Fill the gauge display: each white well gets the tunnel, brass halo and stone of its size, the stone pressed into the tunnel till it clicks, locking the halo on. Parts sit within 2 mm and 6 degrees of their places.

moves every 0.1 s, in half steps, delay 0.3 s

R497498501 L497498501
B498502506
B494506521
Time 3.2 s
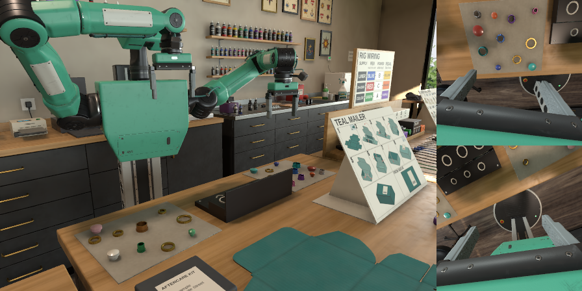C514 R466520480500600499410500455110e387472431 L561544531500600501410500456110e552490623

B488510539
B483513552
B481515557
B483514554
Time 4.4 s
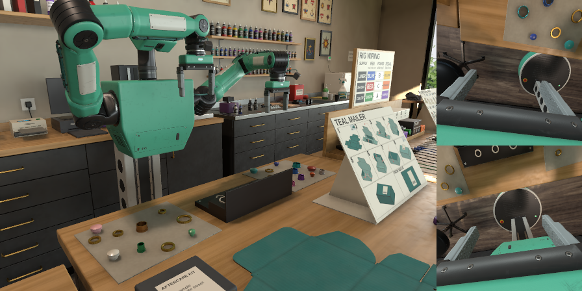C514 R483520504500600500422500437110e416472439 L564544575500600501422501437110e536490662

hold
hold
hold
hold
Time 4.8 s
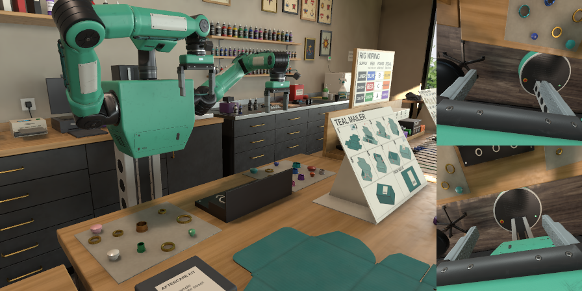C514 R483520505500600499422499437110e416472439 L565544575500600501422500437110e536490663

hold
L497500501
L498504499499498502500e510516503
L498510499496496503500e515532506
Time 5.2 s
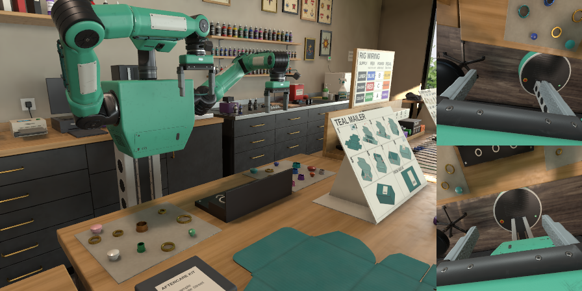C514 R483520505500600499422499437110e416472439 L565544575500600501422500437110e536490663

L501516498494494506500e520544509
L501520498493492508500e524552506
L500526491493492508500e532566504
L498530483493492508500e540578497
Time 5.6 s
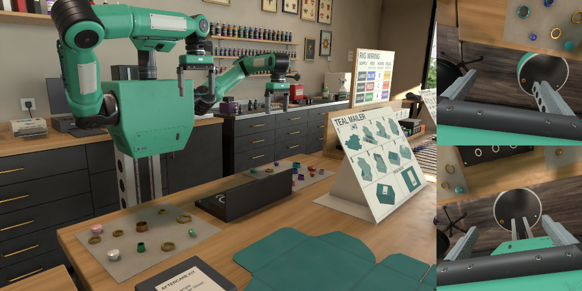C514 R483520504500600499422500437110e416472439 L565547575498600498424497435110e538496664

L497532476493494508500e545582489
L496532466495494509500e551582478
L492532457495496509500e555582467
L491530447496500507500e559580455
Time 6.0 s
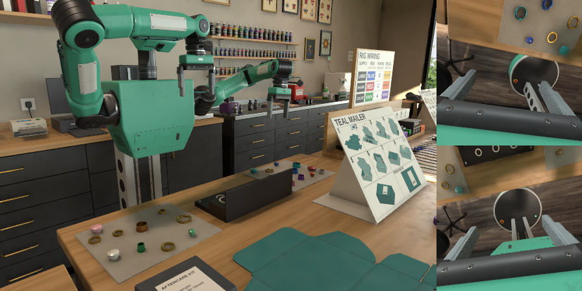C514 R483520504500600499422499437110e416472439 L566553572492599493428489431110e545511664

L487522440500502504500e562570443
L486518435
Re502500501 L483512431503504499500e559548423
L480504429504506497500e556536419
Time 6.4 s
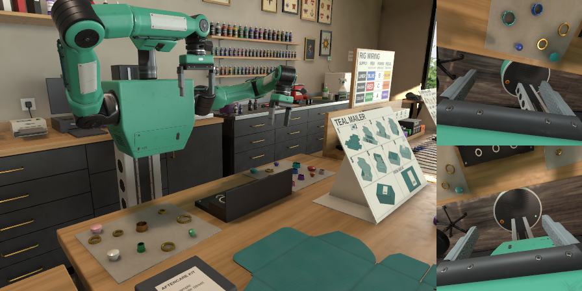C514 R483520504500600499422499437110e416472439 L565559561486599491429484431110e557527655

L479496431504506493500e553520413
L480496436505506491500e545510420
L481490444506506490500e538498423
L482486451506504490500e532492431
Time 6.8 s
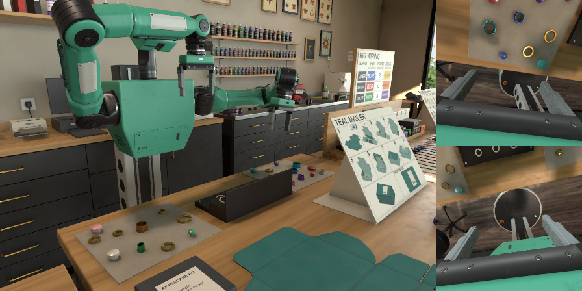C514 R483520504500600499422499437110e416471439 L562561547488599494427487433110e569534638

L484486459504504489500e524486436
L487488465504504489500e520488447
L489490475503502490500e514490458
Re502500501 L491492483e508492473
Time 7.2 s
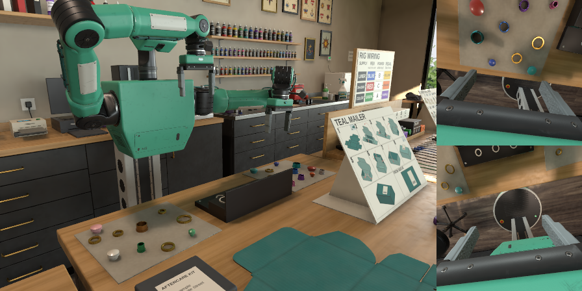C514 R483520504500600499422499437110e416471440 L559559536495600498424495435110e575533623

L495494493501500498500
hold
hold
hold
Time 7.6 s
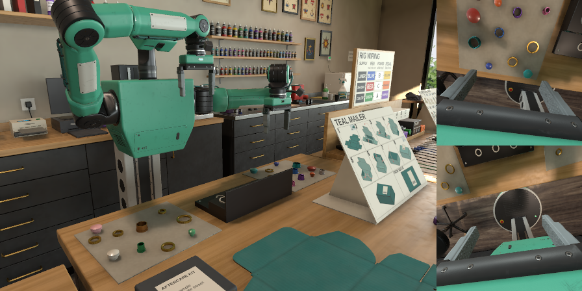C514 R483521504500600499422499437110e416471440 L557558532500600500423500436110e577531617

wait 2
L495496502
L492496502
hold
L497498501
hold
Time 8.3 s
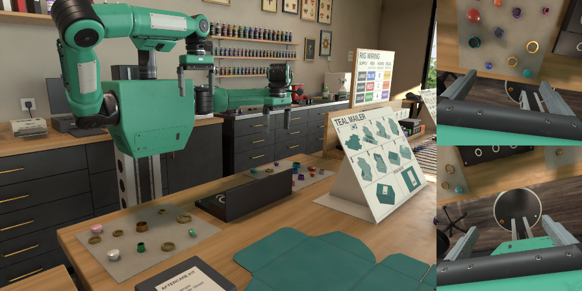C514 R483520504500600499422499437110e416471440 L557558532500600500423500436110e577531617

L499500497500500500460
L502514480500500500460
L505532457500500500460
L509548439501500498460
L513554427499500497460
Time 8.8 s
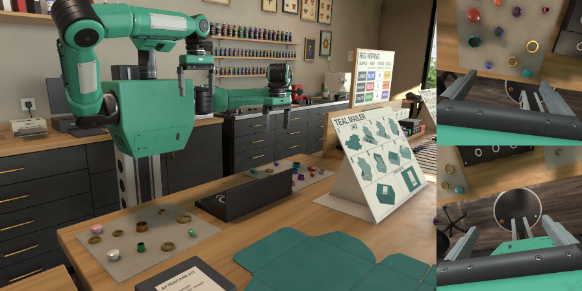C514 R483520504500600499422499437110e416471440 L557558532500600500423500436096e577532616

L512556424
L511556426
L511558426e505522434
L514558425e503516433
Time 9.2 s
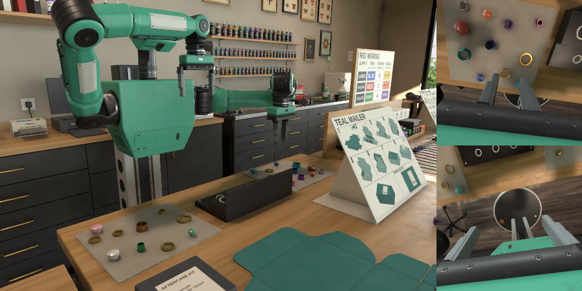C514 R483520504500600499422499437110e416471440 L560569518500600500424500436027e580536604

L513556427e500520434
L512556433
L507548451
L503538470
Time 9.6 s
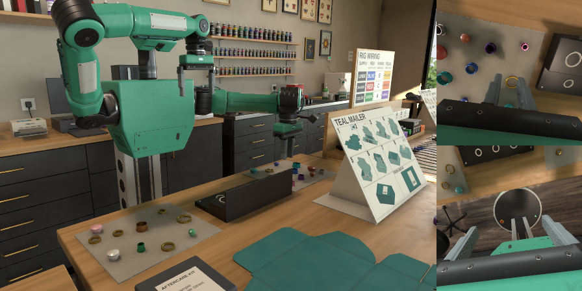C514 R483521504500600499422499437110e416471440 L563581503500600501424500436027e581540590

L501520487
L498506495
hold
hold
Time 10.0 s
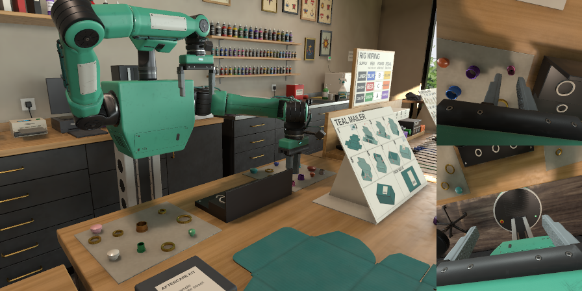C514 R483520504500600499422499437110e416471440 L565591493500600500424500436027e580544584

hold
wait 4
L500514500
L500530500
L500532500
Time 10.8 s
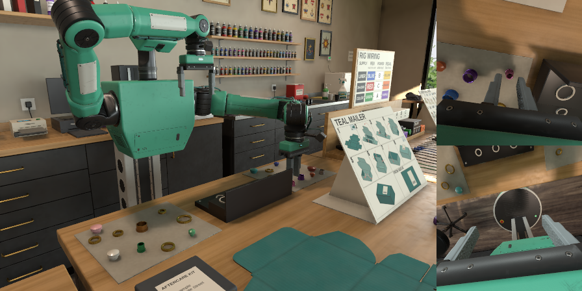C514 R483520504500600499422499437110e416471440 L565591493500600500424500436027e580544584

L498522499
L497510501
hold
L497498501
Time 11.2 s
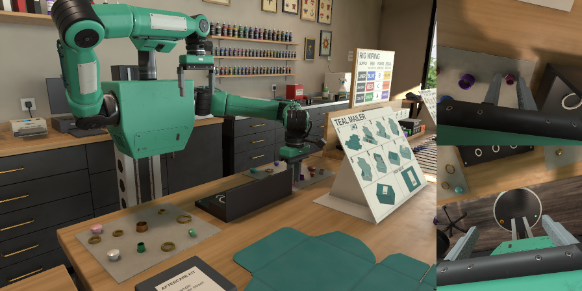C514 R483520504500600499422499437110e416471440 L566597493500600500424500436027e580547584

hold
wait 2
L497496501500500500481
hold
hold
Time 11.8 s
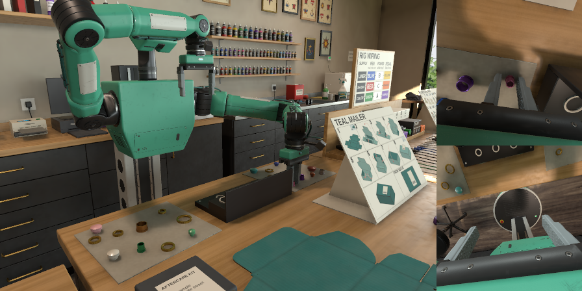C514 R483520504500600499422499437110e416471440 L566598493500600500424500436027e580547584

hold
R493508484500500500460 L497482501
R485526457500500500460 L496450500
R477542430500500500460 L487422495
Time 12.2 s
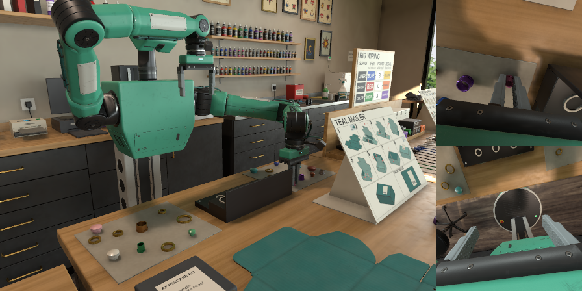C514 R483520504500600499422499437110e416471440 L566598493500600500424500436013e580547584

R473552416500500500460 L472408493e502464480
R473556409500500500460 L449418490e500466470
R473556409500500500480 L424440485e497478460
R473558409 L407470482e493494446
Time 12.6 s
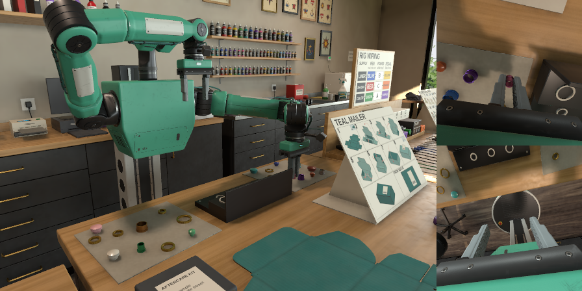C514 R480528492500600499422499437049e409479431 L563584492500600500424500436013e580542582

R474556410 L399492480e490500440
R473558409 L399510480e489508441
R473554409 L403516480e486510439
R474556410498498499500 L418524487501500503500e485516448
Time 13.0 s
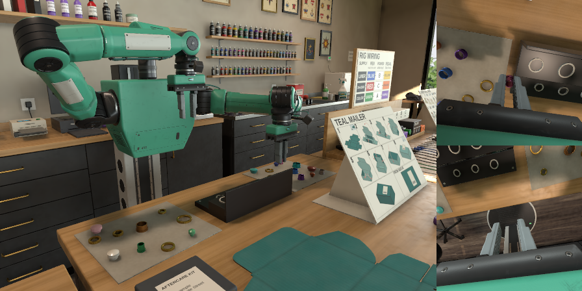C514 R475539475500600500422500437029e396490422 L549576489501600500424500436013e579539573

R474556410 L445530492
R476556411 L472526496
R476556411500500500500 L491514500
R476556411e452542492 L497502501
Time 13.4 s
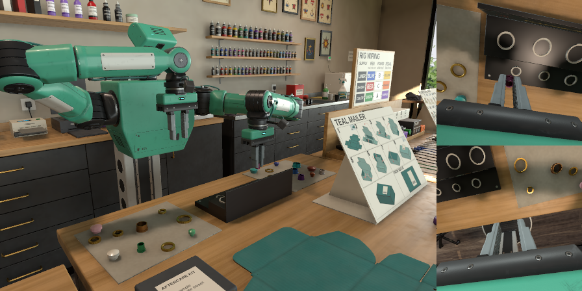C514 R470551455500600500423500436029e384501417 L530581485500600501424500436013e577542563

R474556410e457536495
R474556410e463538496
R474556410e465536497
R474556410
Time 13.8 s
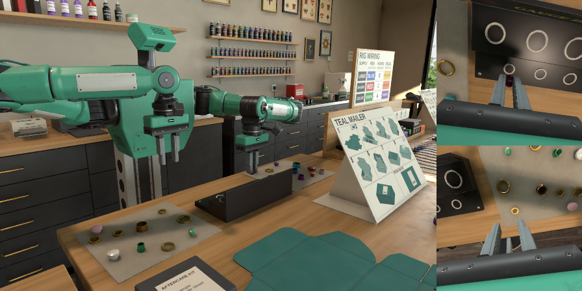C514 R466564436500600500423500436029e373510415 L528584485500600500423500436013e576543562

R477554409
R476556411
R478558417498498499500
R481554432
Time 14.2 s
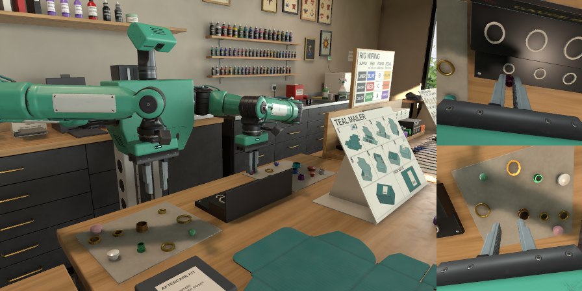C514 R460576416500600500423500436029e366518414 L528584485500600500423500436013e576543562

R486546451
R492530473
hold
hold
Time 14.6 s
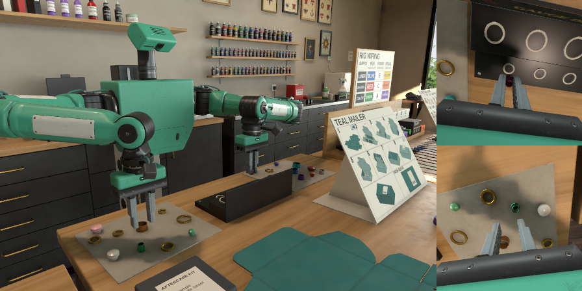C514 R456588400500600500424500435029e364524414 L528584485500600500423500436013e576543562

hold
R499498502
R499498502 L501498503
L503500504
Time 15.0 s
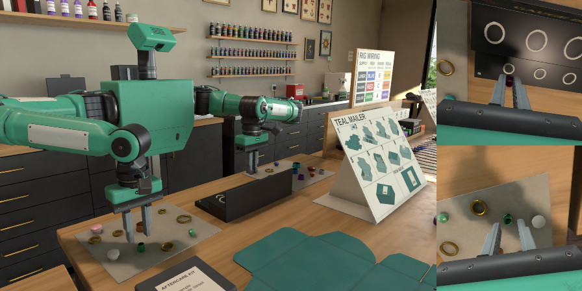C514 R456591397500600500424500435029e364524414 L528584485500600500423500436013e576543562

R500496504
hold
hold
hold
R501514503e513500498 L499518502
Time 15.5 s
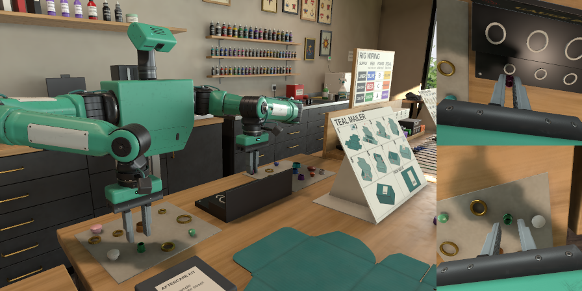C514 R456591397500600500424500436029e364524414 L529584485500600500423500436013e576543563

R503530504 L500536500
R503532504 L500540500
R501524503 L500532500
L499524502
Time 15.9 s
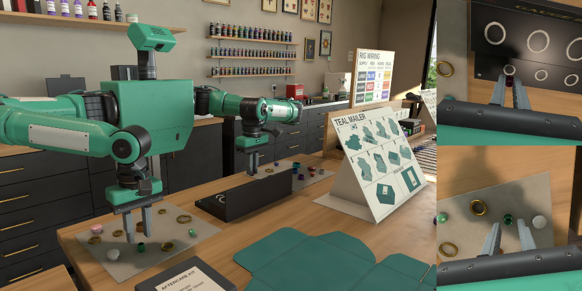C514 R456595397500600500424500436029e364525414 L529589485500600501424500436013e576545563

R500502504500500500500 L500516504
L501510503
L499508502
hold
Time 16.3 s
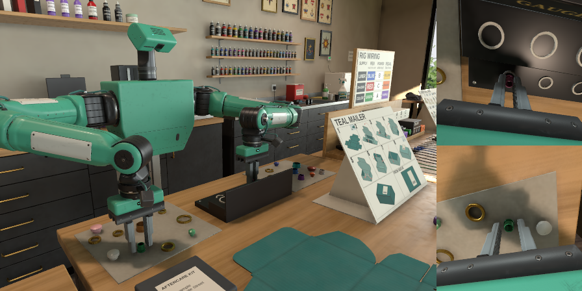C514 R456597397500600500424500436029e365526414 L529593485500600501424500436013e576548563

hold
hold
hold
hold
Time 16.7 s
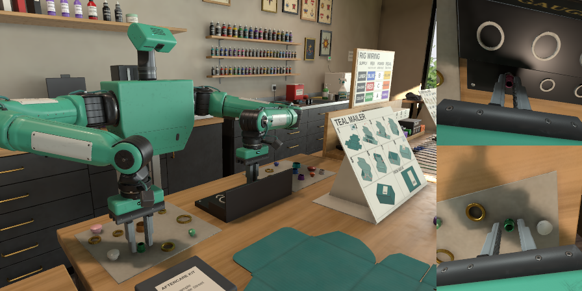C514 R456597398500600500424500436029e365526414 L529595484500600500424500436013e576549563

hold
R499498502500500500480 L499500502500500500510
L499500502500500500509
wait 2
R501492503 L501494503
R505464507 L504466505
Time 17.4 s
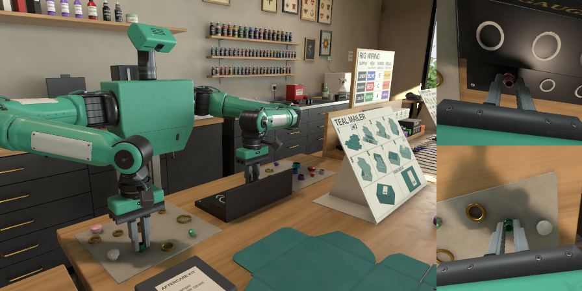C514 R456597398500600500424500436015e365526414 L529595484500600500424500436022e576549563

R511434517 L511434509500500500510e505464503
R529428542 L534422521
R550440567 L559432533
R565460584 L583460544500500500500
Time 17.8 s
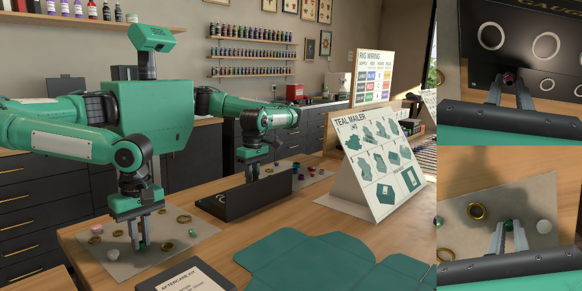C514 R457593398500600500424500436015e365523414 L529590485500600500423500436022e576545564

R569474589e569484495 L595486551
R569482589e574482498 L598504554
R568484588e580484501 L596508554
R567484590e585486504 L597510552
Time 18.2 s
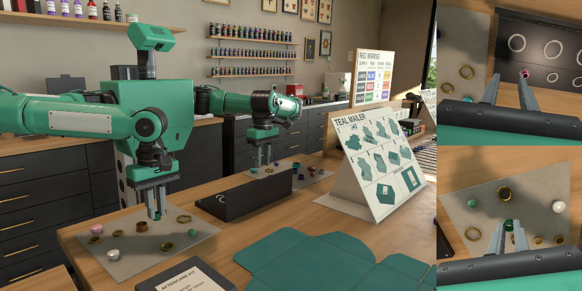C514 R468582412500600500424500436015e376519413 L543579492500600500423500436032e580540577

R567484590e587488507 L597510552
R568484588e592488512 L597510552
R568484588e590490516 L595510551
R568484588e591490521 L595508551
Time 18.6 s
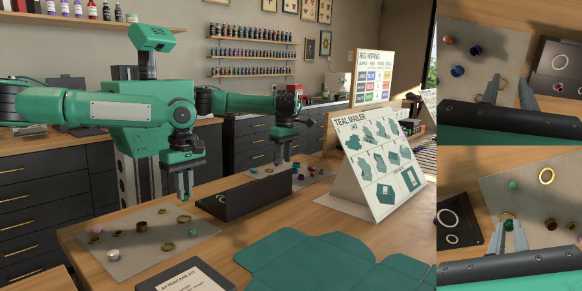C514 R482579431500600500424500436015e393515414 L563581503499600500423500436032e580540594

R565486589e591490526 L595510551499500497500
R566486587e593492531 L592514549
R566488587e591496534 L584520547
R562506582e589502538 L561528534
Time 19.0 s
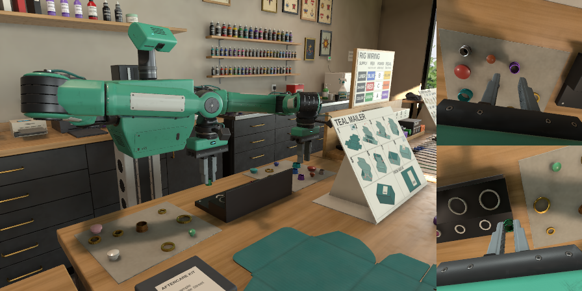C514 R499576452500600500424500436015e412512418 L587584515499600500423499436032e579540606

R557522575 L537532520
R536538550 L514520508
R518542526
R502526508 L496496500
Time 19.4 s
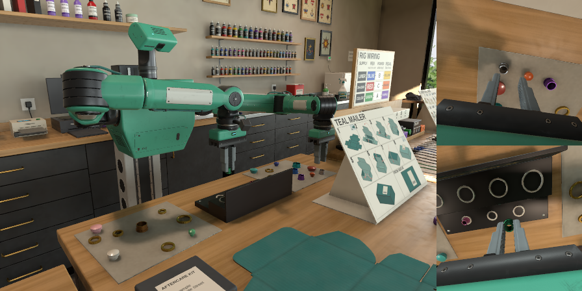C514 R511576468499600500424499436015e430512426 L600589522499600500423499436032e578540612

R496510503
hold
hold
hold
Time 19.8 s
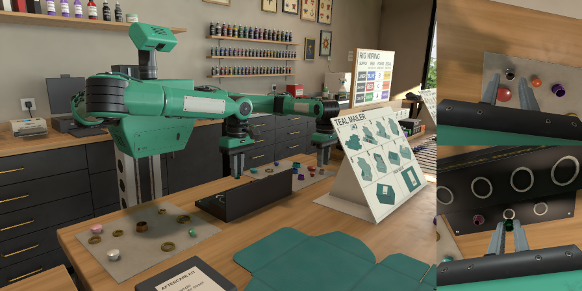C514 R515583473500600500423500436015e434515427 L601591522500600500423500436032e578541612

hold
R497496498 L497496498
L495496497
R496498500
hold
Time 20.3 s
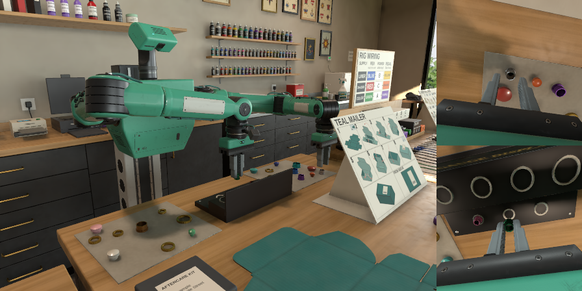C514 R515583473500600500424500436015e434515427 L601591522500600500423500436032e578541612

hold
hold
R497518501 L496514500
R498536503 L495530502
R498540503 L495534502
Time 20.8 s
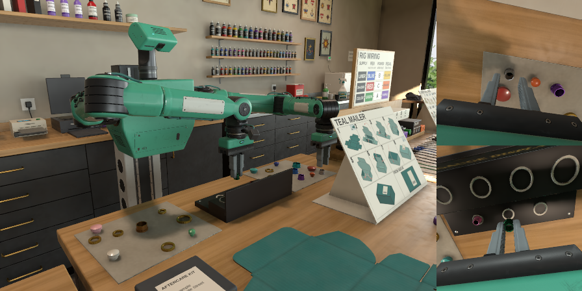C514 R515583473500600500424500436015e434515427 L601591522500600500423500436032e578541612

R498532503 L497522501
R496522503 L497510501
R497514501
R497510501
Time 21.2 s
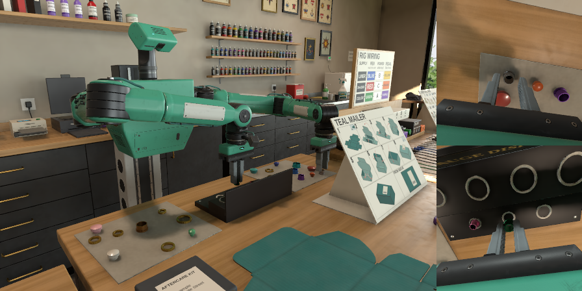C514 R515590473500600500424500436015e435519427 L601596522500600500423500436032e578542612

R497508501
R497504501
hold
hold
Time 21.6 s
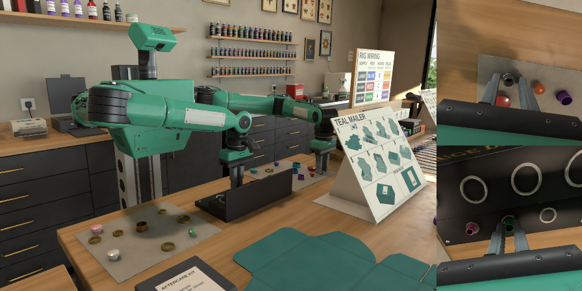C514 R515593473500600500424500436015e435521427 L600597522500600500423500436032e578543612

R498498499 L498498499500500500478
R498496499
R497494498 L497496501
R497496498
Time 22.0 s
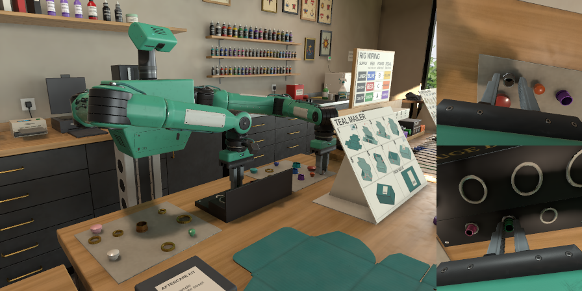C514 R515593473500600500424500436015e435521427 L601597522500600500423500436020e578543612

R498500499
R497506501
R497504501
hold
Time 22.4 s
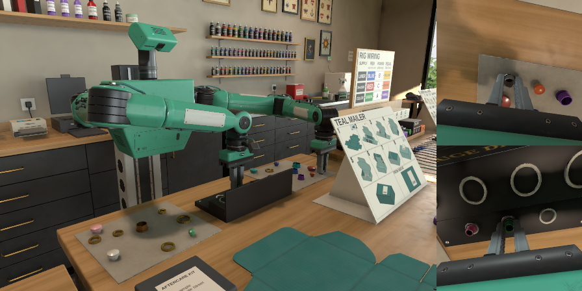C514 R515593473500600500424500436015e435521427 L600597522500600500423500436018e578543612

hold
R497498501
R497500501500500500510
R497500501500500500509
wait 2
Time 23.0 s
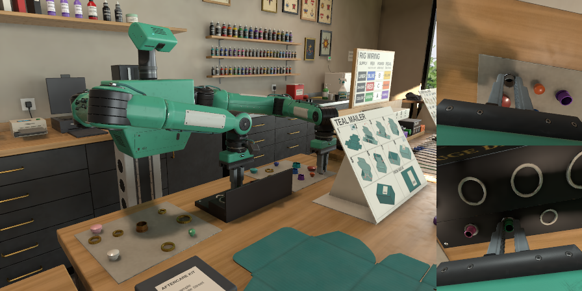C514 R515594473500600500424500436015e435521427 L601597522500600500423500436018e578543612

R496494500 L496492500
R491468495 L494464499
R482440488500500500517 L488432493
R457440469e453462481 L467416482
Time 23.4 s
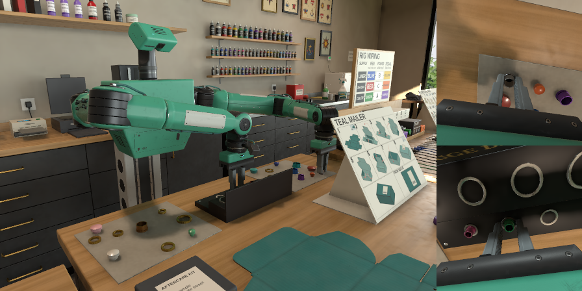C514 R515594473500600500424500436024e435521427 L601597522500600500423500436018e578543612

R432458449 L442420468e509478464
R419480436 L421444454e509484455
R414496432 L408470444e509494448
R415506434 L403488444e507504438
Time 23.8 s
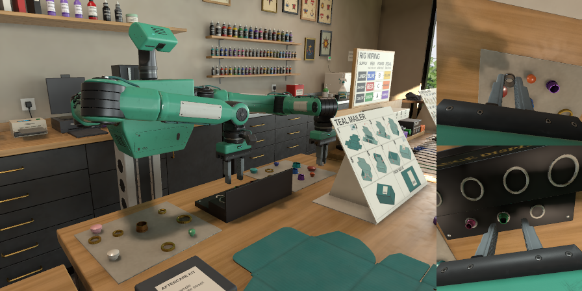C514 R509584469500600500424500435041e425515423 L596584520500600499423500436018e579539609

R415506434 L405492445e505506437
R415506434 L401494443e505504434
R415506434 L401494443
R413508433 L401492443
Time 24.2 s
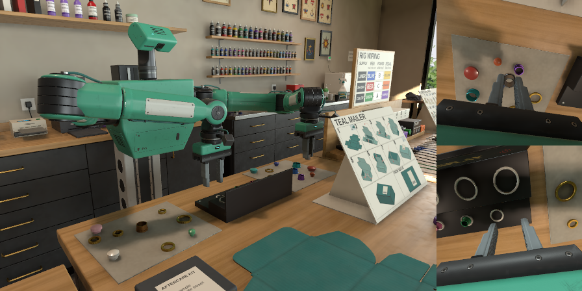C514 R492584454500600500424500435041e404515416 L578578508500600500423501436018e580538598

R413508433 L403494444
R415508434 L403494444
R417508435 L400494445e488498411
R418510438e410510509 L401494443
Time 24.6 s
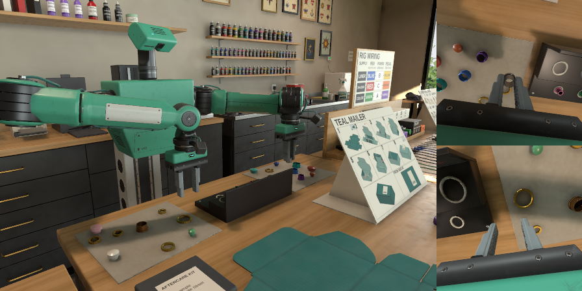C514 R474585440500600500424500435041e383518413 L558577496501600500423500436018e580539582

R423510441 L405494445
R440514455 L405494445499500502500
R461520471 L404496446
R481514485 L403496444
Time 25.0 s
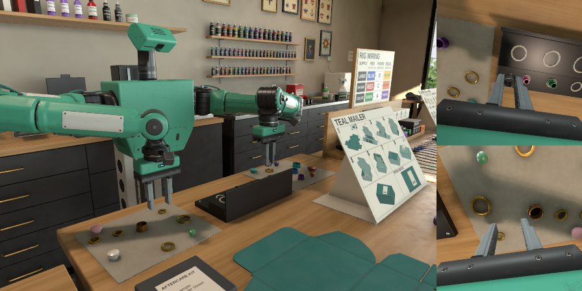C514 R457588426500600500424500435041e363520415 L537577484501600500423501436018e577539562

L405498445
L409506449e452500414
L416518453e454506426
L442530468e467512452
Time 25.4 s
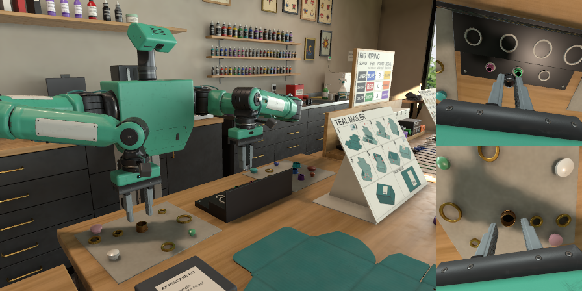C514 R450591420500600500424500435041e357522416 L517576471500600500423500436018e568539543

L468538484
L489526496
hold
hold
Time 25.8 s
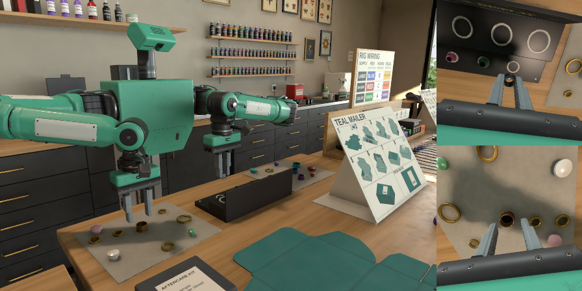C514 R450591420500600500424500436041e357522416 L502581462500600500423501436018e561541531

hold
hold
hold
R502498505 L503498504
R503498506 L504498505
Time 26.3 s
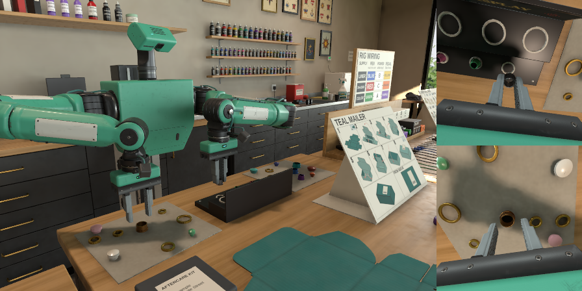C514 R450591420500600500424500436041e357522416 L501583462500600500423500436018e561542531

L503498506
hold
hold
R501500503 L501502503
R503514504 L502518501
